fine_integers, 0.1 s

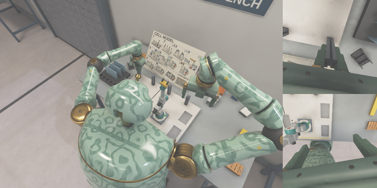R 365 -214 317, -1 0 -100, 0 -100 0, 110. L 639 233 74, -1 0 -100, 26 96 0, 20. Base. Camera -62 -183 909, 49 29 -82, 43 -90 -7
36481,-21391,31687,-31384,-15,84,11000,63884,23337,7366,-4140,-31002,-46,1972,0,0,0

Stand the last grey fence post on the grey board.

36483,-21386,31687,-31386,-15,83,11000,63835,23341,6820,-4143,-31008,-48,1366,23,4,1
